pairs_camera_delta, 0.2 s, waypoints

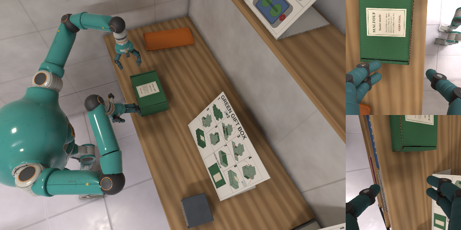R -202 5 1072, 42 20 88, 84 -46 -30, 79, tips 0 -48 145, 12 47 146, -12 48 147. L -231 -271 1210, 8 58 81, -94 30 -12, 76, tips 0 48 146, 12 -46 147, -12 -46 147. Base. Camera 1979, 3 -47 -88

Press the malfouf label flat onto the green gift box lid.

R: position x=+0 y=+0 z=+0 grip=+1 thumb thumb_x=+0 thumb_y=+0 thumb_z=+0 index index_x=+0 index_y=+0 index_z=+0 middle middle_x=+0 middle_y=+0 middle_z=+0 | L: position x=-18 y=-44 z=+11 rotation rx=+1.6 ry=+0.8 rz=-0.4 grip=+2 thumb thumb_x=+0 thumb_y=+1 thumb_z=+0 index index_x=+0 index_y=-1 index_z=+0 middle middle_x=+0 middle_y=-2 middle_z=+0 | base forward=+0 left=+0 turn_left=+0.0
